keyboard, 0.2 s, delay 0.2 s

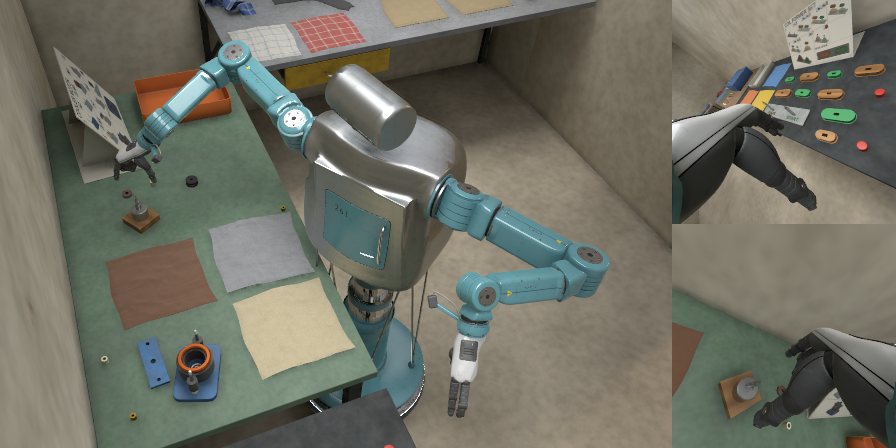R -545 1327 1397, 0 100 0, -100 0 5, 65, tips 15 -7 124, 15 102 125, 6 43 75. L 291 1229 683, 0 100 0, 12 0 99, 96, tips 15 12 123, 21 -106 124, 4 -106 125. Base. Camera 1512, 2 73 68, 100 -3 0

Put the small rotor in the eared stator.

R> a1 f2 x28 thumb 0 8 0 index 0 -7 0
